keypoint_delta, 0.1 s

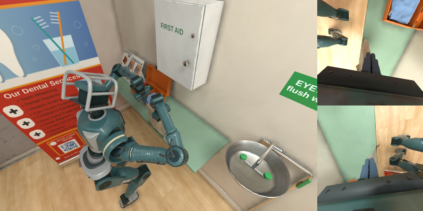R 7 712 607, 16 98 12, -70 20 -68, 2. L -120 706 779, 17 98 13, 79 -21 58, 2. Base. Camera 935, -3 69 73, 100 4 0

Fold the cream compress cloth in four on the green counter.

R488499491486504491492501496 L488499492486504489493500494 B500500500
